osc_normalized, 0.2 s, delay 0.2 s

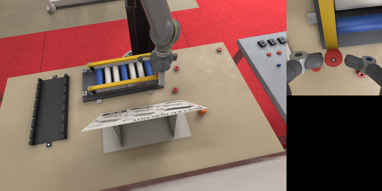R 562 28 943, -4 0 -100, -100 9 4, 33, tips 0 -30 158, 30 117 164, 0 27 160, -30 124 157. Base. Camera 988 -84 1594, -44 2 -90, 11 99 -3

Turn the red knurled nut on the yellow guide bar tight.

[0.004, 0.000, -0.001, -0.001, -0.014, -0.042, 0.69, 0.000, 0.015, 0.000, 0.000, 0.012, -0.009, 0.000, -0.016, 0.000, 0.000, 0.000, 0.000, 0.000, 0.000, 0.000]
